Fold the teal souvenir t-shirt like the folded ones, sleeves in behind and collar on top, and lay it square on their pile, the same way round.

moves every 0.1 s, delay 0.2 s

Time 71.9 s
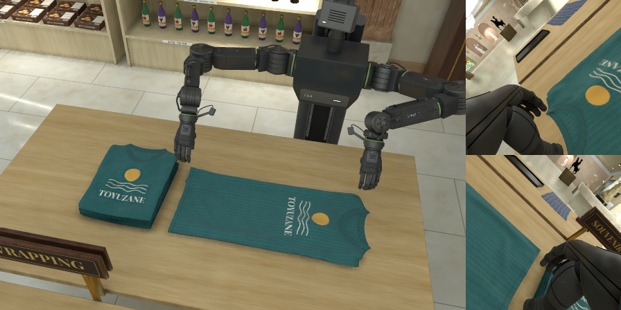C545 R465768518500600500480500402052t513507604i517572605m503572605r489571602l477573592e473733617 L611768488500600501520499598052t513493604i518429605m503428605r490428602l476426591e690715532

hold
hold
hold
B500500499
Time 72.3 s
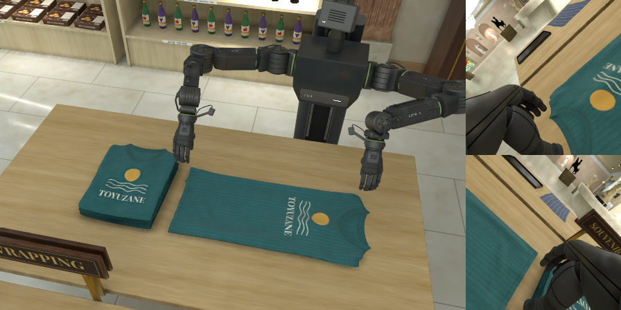C545 R465766516500600500480500402052t513507604i517572605m503572605r489571602l477573592e474732613 L611766486500600500520500598052t513493604i518429605m503428605r490428602l476426591e688714532

B504503490
B510507474
B516512457
B521516444
B524518437
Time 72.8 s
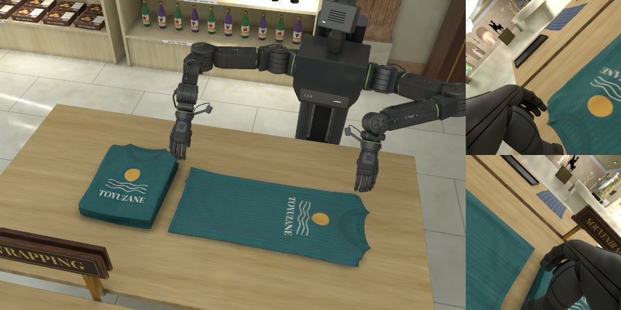C545 R461766521500600500475500403052t513507604i517572605m503572605r489571602l477573592e474732615 L605766483500600500525500597052t513493604i518429605m503428605r490428602l476426591e686715527

B524518436
B522516441
B518513452
B512509467
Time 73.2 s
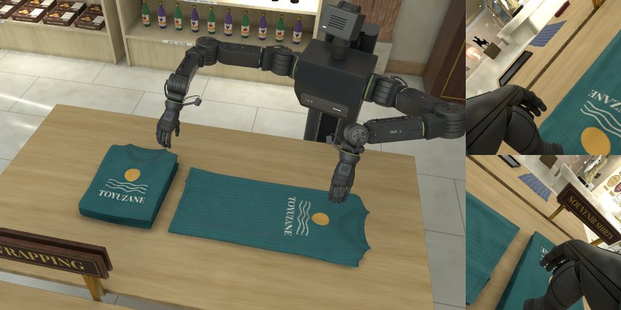C545 R448767536500600500457500410052t513507604i517572605m503572605r489571602l477573592e478732627 L582767473500600501543499590052t513493604i518429605m503428605r490428602l476426591e671715503

B505504485
hold
hold
hold
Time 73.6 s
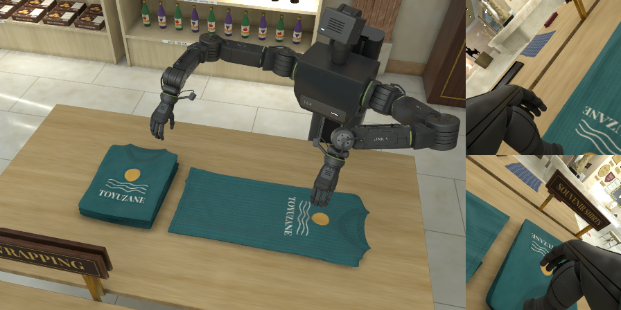C545 R443767544500600500450500413052t513507604i517572605m503572605r489571602l477573592e482732635 L572767470500600500550499587052t513493604i518429605m503428605r490428602l476426591e660714490

hold
hold
hold
hold
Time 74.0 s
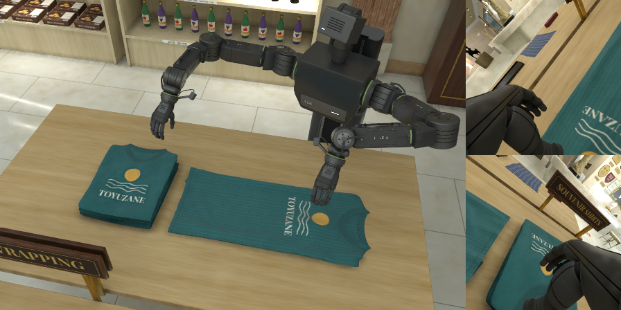C545 R443767545500600500450500413052t513507604i517572605m503572605r489571602l477573592e481732634 L572767471500600500550500587052t513493604i518429605m503428605r490428602l476426591e660714490

R503499501t500499500i500502500m500502500r500502500l500502500 L501500501t500502500i500498500m500498500r500498500l500499500
R505500499500501500500t500498500r500503500 L499501500500501500500i500497500r500497500l501500501
R509502498500503500500i500502500m500502500 L498502499500503500500t500502500m500498500
R513503497500504500500l500501500 L496503499500504500500i500499500
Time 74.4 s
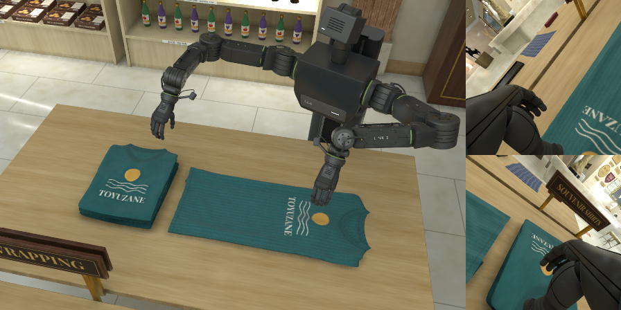C545 R443767545500600500450500413053t513506604i517572605m503573605r489572602l477575592e481732634 L572767471500600500550500587053t513494604i518428605m503428605r490427602l476425591e660715490

R519504496500506500500 L494504499500506500500m500499500l500499500
R523505494500507500500 L492505498500508500500
R529507492500509500500 L490507497500510500500
R533508491500511500500 L488508497500511501500
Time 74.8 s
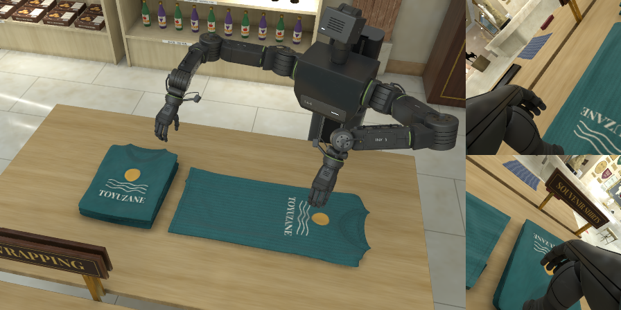C545 R447768543500600500446500416056t513505604i517574605m503574605r489574602l477576591e481732635 L570768470500600500554499584056t513495604i518426605m503426605r490425602l477425592e659715490

R537509490500512500500 L486509496500512501500
R538509490500513500500 L486510497500512501500
R539509490500513500500 L485510496499513500500
R539509490500513500500e499495481 L485510497499513500500
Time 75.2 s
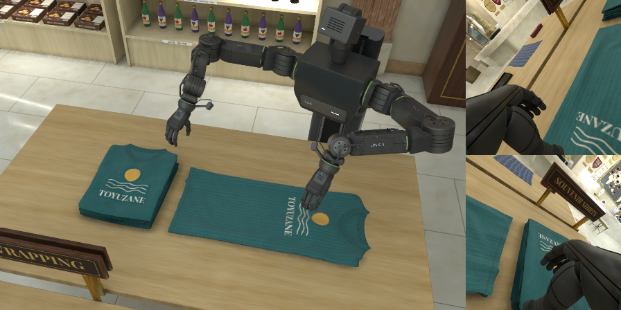C545 R458771539500600500435500424056t513505604i517574605m503574605r489574602l477576591e481732633 L565771469500600501565499576056t513495604i518426605m503426605r490425602l477425592e657717489

R540510489500513500500e499495478 L485510496499513501500
R540510489500513500500e500491475 L485510496500513501500
R540510489500513500500e502485471 L485510496500513501500
R540509489500513500500e504479468 L485510496500513500500
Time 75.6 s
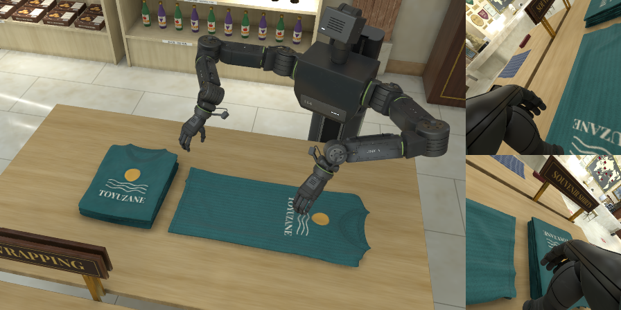C545 R471774535500600500424500434056t513505604i517574605m503574605r489574602l477576591e481731628 L560774468500600500576500566056t513495604i518426605m503426605r490425602l477425592e653719488

R540509490500513500500e507475465 L485510496500513500500
R540510490500513500500e510473461 L485510496500513500500
R539510490500513500500e514471458 L485510497500513501500
R539510490500513500500e517471456 L485510497500513501500
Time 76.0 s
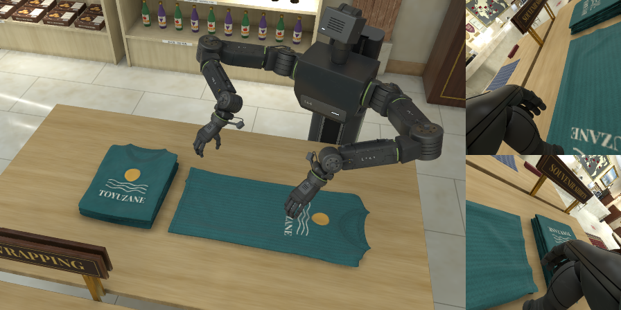C545 R484778531500600500415500447056t513505604i517574605m503574605r489574602l477576591e481725618 L554778467501600500585499553056t513495604i518426605m503426605r490425602l477425592e649722486

R539509490500513500500e522470455 L485510497499513501500
R539509490500513500500e526471453 L485510496499513501500
R539510490500513500500e531472453 L485510496499513500500
R539510490500513499500e535473453 L485510496500513500500
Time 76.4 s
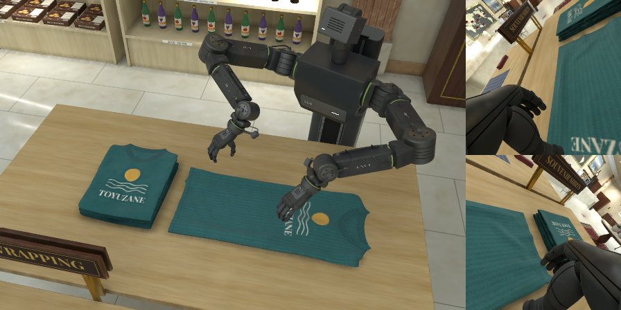C545 R497782526500600500408500460056t513505604i517574605m503574605r489574602l477576591e486715603 L549782465500600500592500539056t513495604i518426605m503426605r490425602l477425592e645725486

R539510490500513499500e540475454 L484510497500513500500
R539509490500513500500e543478455 L485510497500513501500
R539510490500514500500e547481457 L485510497500513501500
R539510490500513500500e549485459 L485510497500513501500
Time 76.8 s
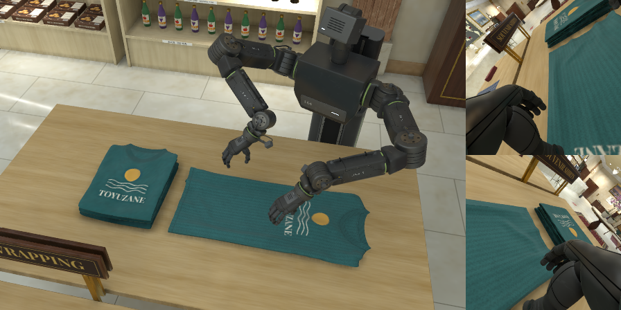C545 R510785522500600500403500475056t513505604i517574605m503574605r489574602l477576591e496706587 L543785464500600500597500525056t513495604i518426605m503426605r490425602l477425592e639729485

R539510490500513500500e544494463 L484510497500513500500
R538509490500513500500e538502467 L484510497499513500500
R538509490500513500500e539504469 L484509497499512500500
R536509491500512500500e537505473 L485509497499512500500
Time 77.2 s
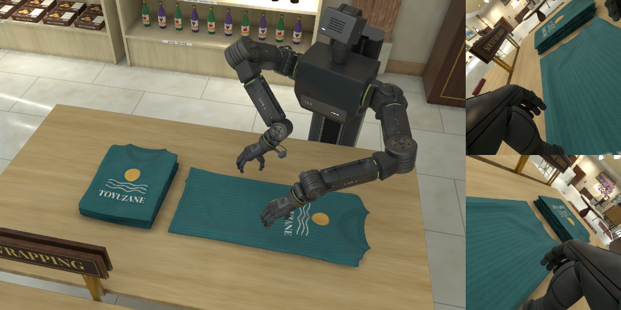C545 R522789518500600500400500490056t513505604i517574605m503574605r489574602l477576591e511700573 L538789463500600501600500510056t513495604i518426605m503426605r490425602l477425592e633734485

R533509492500511500500e528511477 L487509498500511500500
R529508493499509499500e518516481 L489507498500510500500
R523506494499508499500e513514485 L490506499500508501500
R518505496500506499500e513510488 L492504500499506500500
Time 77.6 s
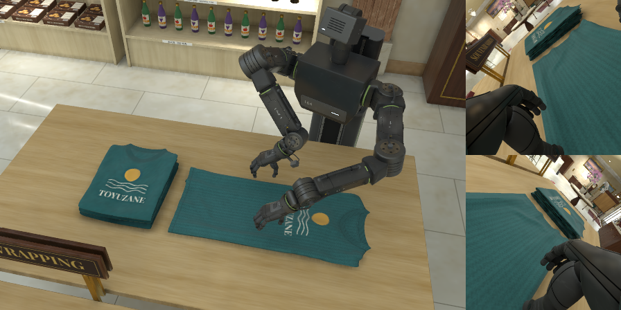C545 R534792514499600500400499504056t513505604i517574605m503574605r489574602l477576591e523702563 L533792462500600500600500496056t513495604i518426605m503426605r490425602l477425592e625739486

R513503498500504500500e512505492 L495503500499504500500
R509502499500503500500e509503495 L497501501
hold
L499500501500501500500
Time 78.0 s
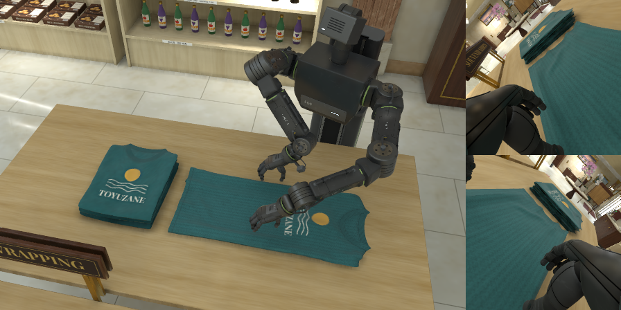C545 R540794512500600500401500511056t513505604i517574605m503574605r489574602l477576591e528705558 L531794461500600500599500489056t513495604i518426605m503426605r490425602l477425592e621742488

hold
hold
hold
hold
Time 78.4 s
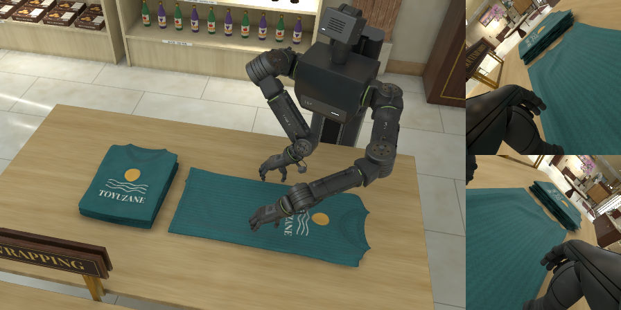C545 R541794511500600500401500512056t513505604i517574605m503574605r489574602l477576591e529705557 L530794461500600500599500488056t513495604i518426605m503426605r490425602l477425592e619743488

hold
hold
R499499502 L500498502
hold
hold
L500499502
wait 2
R500503501 L500503502
R500507501 L500506501
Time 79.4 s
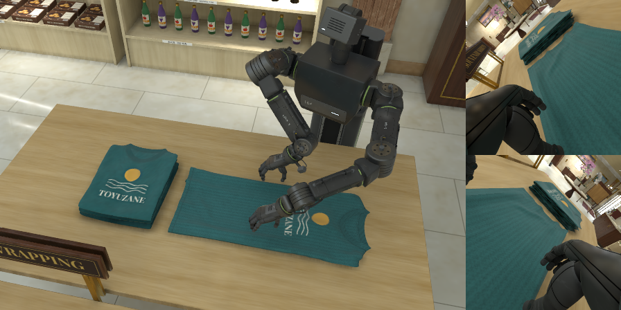C545 R541794512500600500401500512056t513505604i517574605m503574605r489574602l477576591e529705558 L530794461500600500599500487056t513495604i518426605m503426605r490425602l477425592e619742488

R500512500e498512495 L500511500
R500515500e497515494 L500515499
R500517499e496518493 L500517499
R500518499e497518493 L500518500
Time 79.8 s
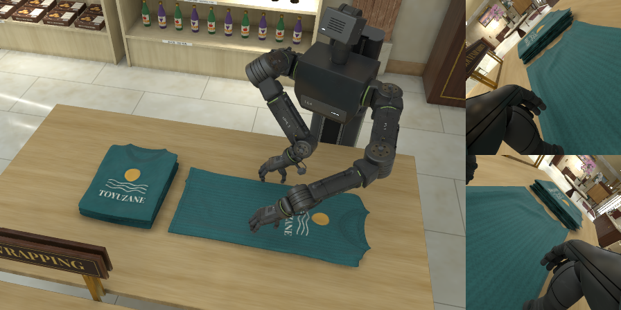C545 R541797511500600500401500512056t513505604i517574605m503574605r489574602l477576591e529707557 L530797461500600500599500487056t513495604i518426605m503426605r490425602l477425592e619744488

R500518500e497518493 L500518500
R500518500e498517494 L500518500
R500516500e498515495 L500516500
R500512500e499513496 L500512500
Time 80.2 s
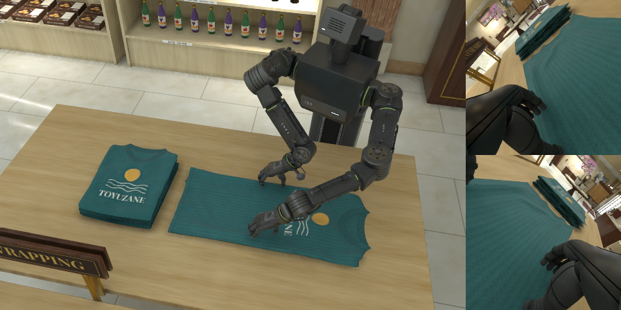C545 R540803511500600500401500512056t513505604i517574605m503574605r489574602l477576591e528712555 L530803460500600500599500487056t513495604i518426605m503426605r490425602l477425592e618747489

R500507500
hold
L500500502
hold
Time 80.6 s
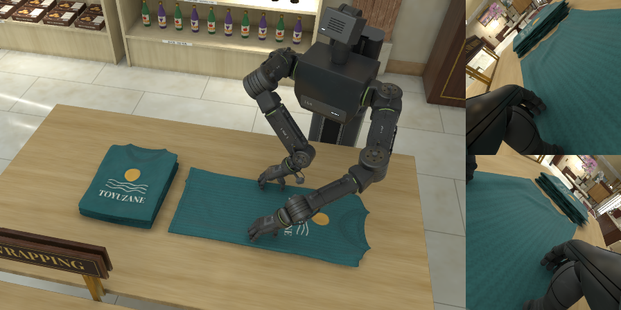C545 R540807510500600500401500512056t513505604i517574605m503574605r489574602l477576591e527716553 L530807460500600500599500487056t513495604i518426605m503426605r490425602l477425592e617750490

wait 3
R500501501 L501501501
R500502501 L501502501
L500503501
R500502501 L500503502
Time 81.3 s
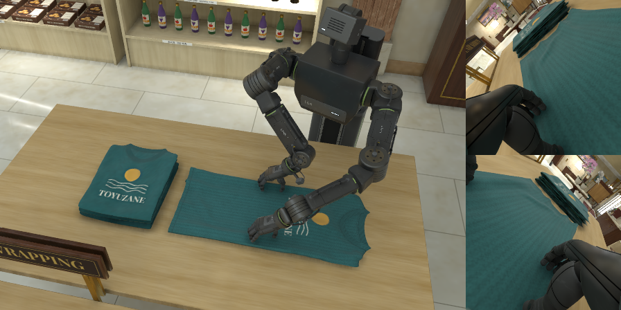C545 R540807510500600500401500512056t513505604i517574605m503574605r489574602l477576591e527717553 L530807460500600500599500487056t513495604i518426605m503426605r490425602l477425592e617750490

L500504502
R500501502 L500504502
L500504501
R500501502 L500504501
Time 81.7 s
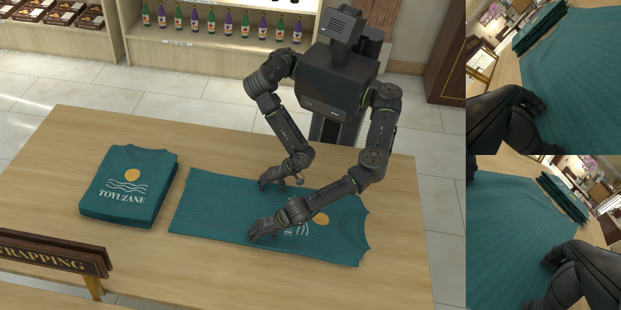C545 R540808510500600500401500512056t513505604i517574605m503574605r489574602l477576591e527717553 L530809460500600500599500487056t513495604i518426605m503426605r490425602l477425592e616751490

R499502501 L501504502
R499503501 L501503502
R500504500 L501503501500499500500
R500504501
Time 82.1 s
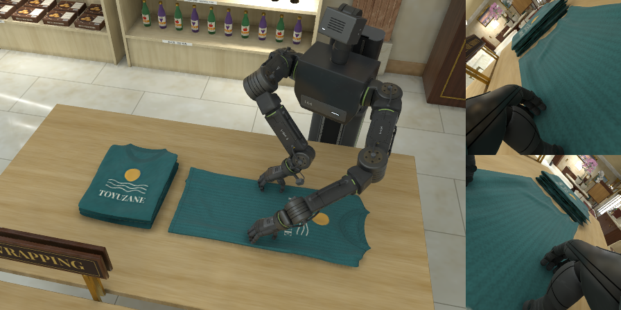C545 R540809511500600500401500512056t513505604i517574605m503574605r489574602l477576591e527718553 L530810460500600500599500488057t513495604i518426605m503426605r490425602l477425592e616752490

R500503501
R500503501 Lm500500501
Lt500501501
Rt500500501
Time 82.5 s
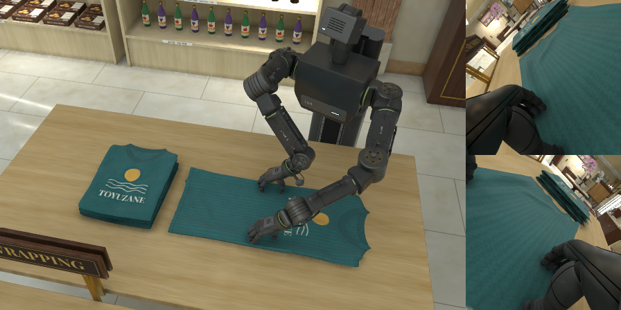C545 R540810511500600500401500512056t513505604i517574605m503574605r489574602l477576591e527719553 L530810460499600500599501488057t512495604i518426605m503426605r490425602l477425592e616752490

hold
Rt500499501
Lt501502500i500501500r500502500l500501500
Rt500499500 Lt501497500i500504500m500502500r500506500l500505500
Rt500498500r500499500l500498500 Lt501491499i500506500m500503499l500505500
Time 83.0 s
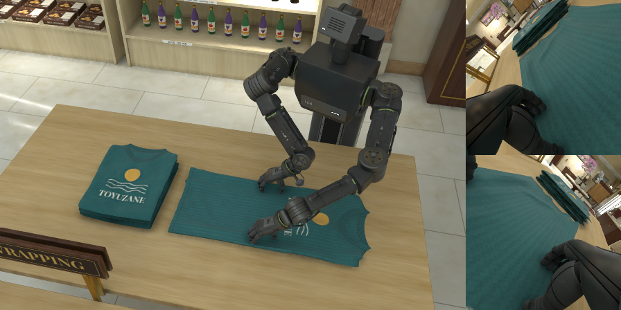C545 R540810511500600500401500512056t513505605i517574605m503574605r489574602l477576591e527719553 L530810460499600500599501488056t512495605i518426605m504426605r490425602l477425592e616752490

Rt500503500i500497500m500498500r500494500l500494500 Lt501487499i500508500m500504499l499502499
Rt501511499i500493500m500496500 Lt501482499i500510500m500506500r500503500l499501499
Rt501523497i500487499m500493499 L500503502t502471494i499517498m500511499r500505500l499503498
Rt503535492i500480498m500489499r500497500l500497500 Lt503467490i499521496m500513499r500507500l500505499
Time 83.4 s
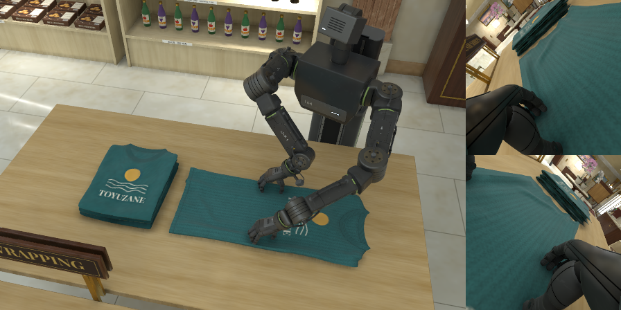C545 R540810510500600500401500512055t512505605i517573605m503573605r489571602l477572592e527719553 L530810460500600500599500488047t513489605i518431605m504429604r490431602l477431593e616752490

Rt503533490i500479496m500487498r500493500l500493500 Lt503471489i500521495m500514498r500510500l500509500
Rt503525490i500480495m500486498r500489500l500489500 Lt502482491i500517495m500512498r500511500l500510500
Rt501515493i500483495m500487498r500488500l500488500 L501502501t501488495i500515496m500510499r500509500l500510500
Ri499485496m500490499r500490500l500490500 Lt501487494i499516496m500509499r500507500l500507500
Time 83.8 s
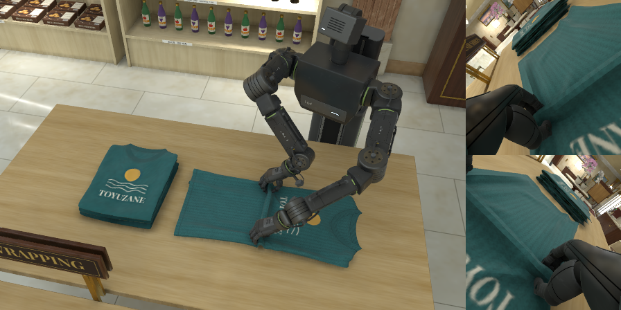C545 R540810510500600500401500512008t515537599i517555604m503561603r489565602l477566591e527719553 L529810460499600500599501488004t515461599i517446603m504443603r490440602l477438592e616752490

R500502501t501513494i499485496m501492499r500492500l500493500 L501503501t501486493i499517495r500505500l500505500
Rt501514493i499484495m501492499r500494500l500495500 Lt501484492i500518494m500509498r500506500l500505500
Rt501516492i500483494m501492498r500494499l500496500 Lt502483490i500519493r500505500l500504500
Rt501517491i500482494m500492498l500496500 Lt502482490m501509497r500505500l500504500
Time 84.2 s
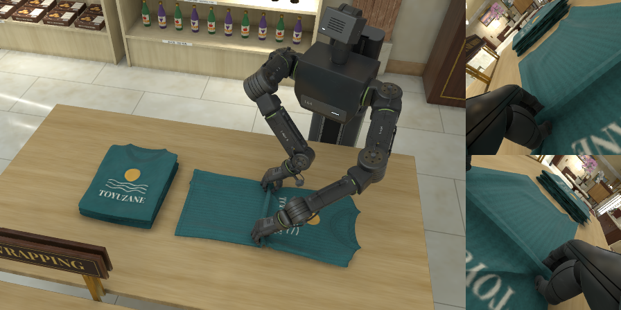C545 R540810510500600500401500512002t515538599i517553604m503552603r489554603l476554591e527719553 L529810460499600500599501488002t515462600i517448605m503448604r490448602l477447592e616752490

Rt501518491m500492498r500496499 Lt501481490i498519493m501509497
Ri499482493m500492497r501496500l501497500 Lt502480489i499520492r500504499l500503500
Rt501520490i499481493m500491497r501496500l501497500 Lm500509496
Rt501520489r500496500 Lt503479488r500504499
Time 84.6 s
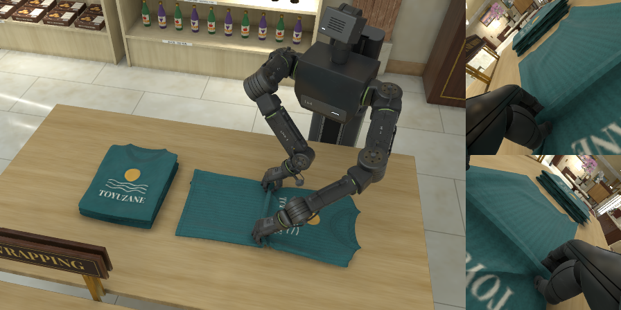C545 R540810511500600500401500512002t516537600i518552605m503551604r489550602l476550591e527719553 L529810460499600500599501488001t514463600i515449605m504450604r489452603l476452592e616752490

Rr500496499 Li503520492l501501500
Rt500522488i496480492m501490496r500496499l500498500 L501503500t503478488
Lm501509496
Rr500496499 L501504500l500501500
R501502500t499523487i495480491m501490496l500499500
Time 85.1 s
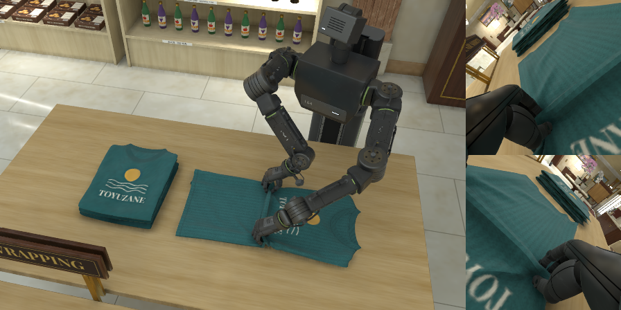C545 R540810511500600500401500512001t518536601i522551606m503549605r489547603l477546592e527719553 L530810460499600500599501488000t514463601i513449605m503451604r489454603l477454592e616752490

Rl500499500 Li503520492
L501503500m500509496
R500503501t500523487i499479491r501498500 Lr501503499
Lt500476487i496520491m500510496l500501500
hold
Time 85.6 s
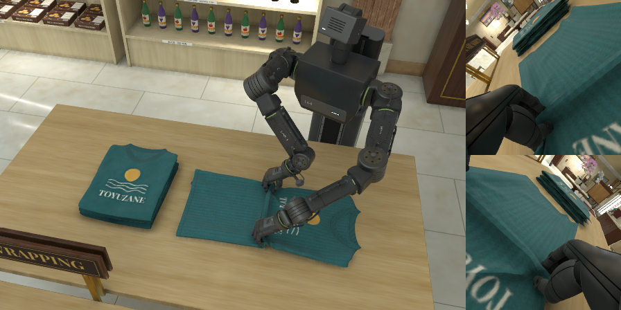C545 R540810510500600500401500512000t516537601i517551606m504548605r489545602l477545592e527719553 L530810460499600500599501489000t517464601i520450605m504451605r489454603l477455592e616752490

R500502502 Lr501506497
Rt501523487 Lt501475486i497521491l500501500
hold
Rm500492496
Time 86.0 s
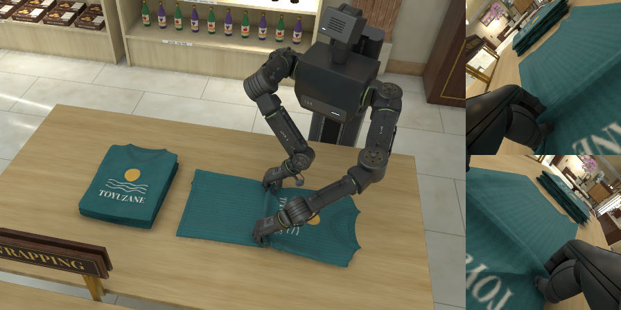C545 R540810510500600500401500512000t516537601i513551605m504547604r490544603l477545592e527719553 L530810460499600500599501488000t516464602i518450606m503452605r490455602l477456592e616752490

Rr500499499l500499500 Lt502474486m500509496
Ll500501500
Lt502474485i499521490
R500502501500500500500i503479491r500499500 Lt502473485i499522490m501510496
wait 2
Rt499524487m501492496 Li500523490l500501500
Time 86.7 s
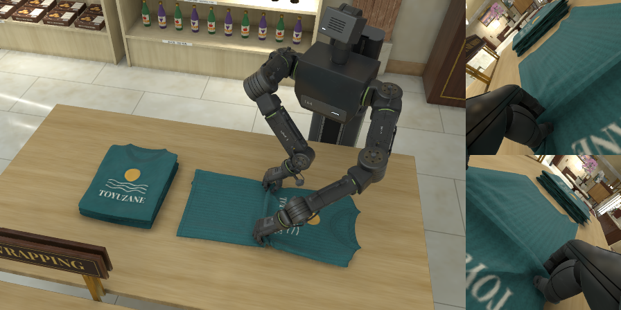C545 R540810510500600500401500512000t518537601i517551606m503547604r490543602l477544592e527719553 L530810460499600500599501488000t515464602i516450606m502453605r490456602l477457592e616752490

R500501500i496479491 L501503501m502510495
R500498500e500498499 L501500501e498498501
R500493500i496478491m501491496r500498500e500492499 L501494501e498493501
R500485501t498525486l500499500e500485499 L501487501r500503499e498485501
R500477502i497477490e500478500 L500478501e498478501
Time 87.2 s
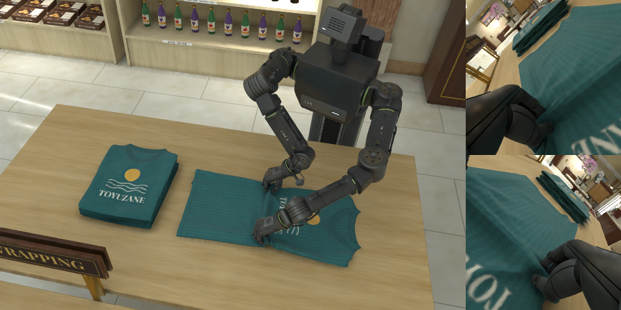C545 R540809510500600500401500512000t520537601i520551606m503547604r490543602l477544592e527718553 L530809460499600500599501488000t515465602i517451606m504453605r490456601l476458592e616752490

R500470502m500491496r500498500e499474501 L501470502t502472484e498474500
R500466502i499476490l500499500e498471501 L501465502e499472500
R500467501e499471501 L500466502r501503499e498471501
R500470501t499526485m499490495e499472500 L500469502m500511495e497472501
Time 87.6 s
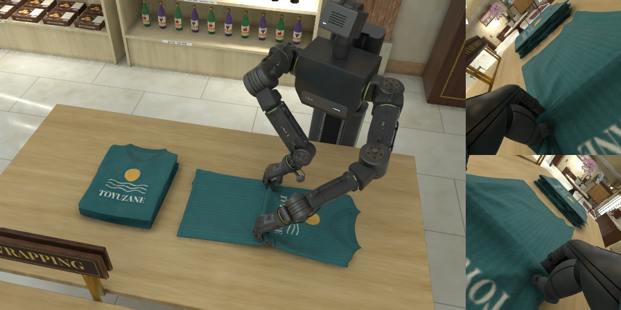C545 R540803510500600500401500512000t519537602i519551606m505546605r490542603l477543592e527712553 L530804460500600500599500488000t515465603i517450606m504453605r489457602l476458592e616745490

R500472501i499476489l500499500e500474500 L500472502e497473501
R500474501e500476500 L500474502e497476501
R500477502t500527484r500499499e500478499 L501476501e497478501
R500476502e500477499 L501475501e497478502
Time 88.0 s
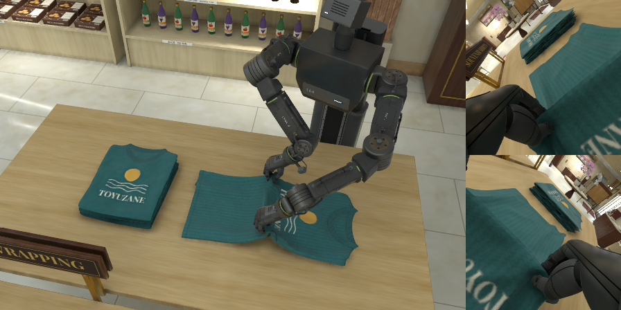C545 R540792510500600500401500512000t518537602i517551607m502544605r490540603l477542592e527702553 L530793460500600500599500488000t515465603i517450606m504453606r490457602l476458592e617735490

R500472501e500474499 L501472501i499524489e497475501
R500470501e500473500 L500471502e497473501
R500474501e500476499 L500474502l500501500e497475501
R500475502i498475489l500499500e499477499 L500475502t502471483e497476501
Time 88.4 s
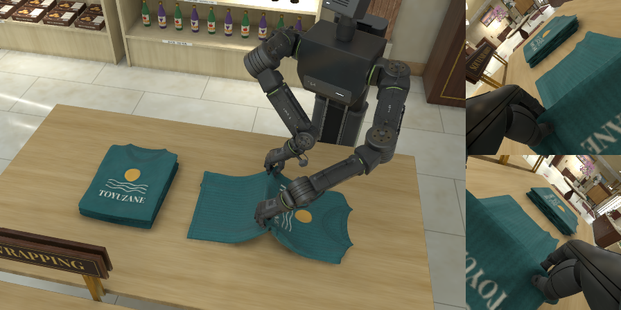C545 R540784510500600500401500512000t519536602i518550607m501544605r489540602l477541592e527693553 L530784460500600500599500488000t515465603i517450606m504453606r490457602l476458592e617727490

R500474501e499476499 L500473502e497476501
R500472501e499475500 L500472502e497474501
R500474501t499528484m503491496r500499500e500476500 L501473502e497476501
R500475502e500477499 L501475502e497477501
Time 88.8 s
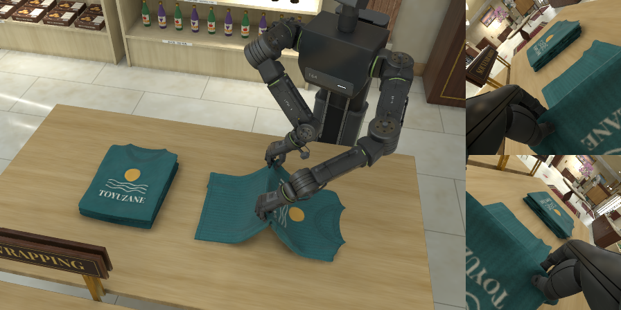C545 R540775510500600500401500512000t519536602i518550607m501544605r489540602l476541592e527684553 L530776460500600500599500488000t516465603i518451606m504454606r490458602l476459592e617718490

R500474502e500476499 L501473502e497476501
R500475502e500476499 L500474502e496475502
R500478501m499490494r500499500e501478498 L500477502e495477502
R500484501e501484498 L500484502e495483502
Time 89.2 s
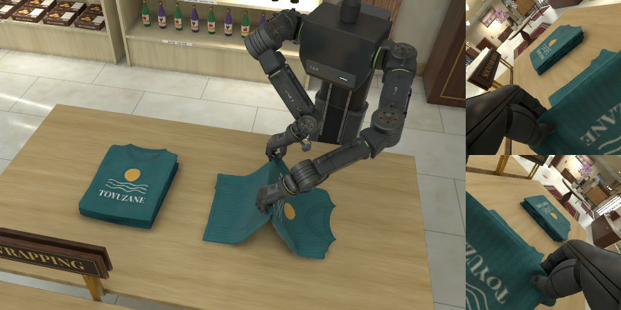C545 R540766510500600500401500512000t519536603i518550607m505545605r489539602l476540592e527676553 L530767460500600500599500488000t516465603i518451606m504454606r490458602l476459592e617709490

hold
R500496502t499529483i498474488l500499500
Rm503491496
hold
